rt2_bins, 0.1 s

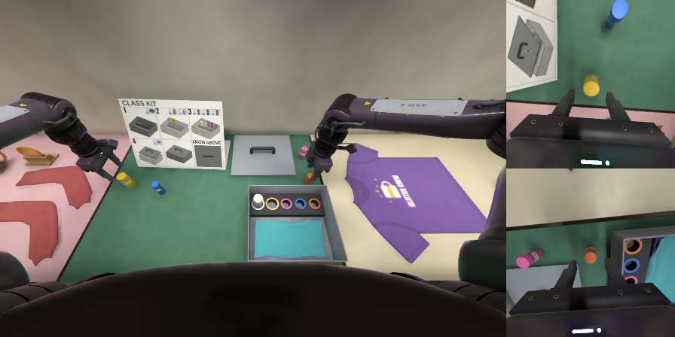R 503 -235 104, 0 0 -100, -100 0 0, 52. L 499 541 112, 0 0 -100, -100 0 0, 59. Base. Head 0 55. Camera 129 2 661, 57 0 -82, 0 -100 0

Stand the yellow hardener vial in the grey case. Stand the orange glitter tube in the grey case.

0 128 128 128 128 128 128 133 128 128 128 128 128 128 119 128 128 128 128 128
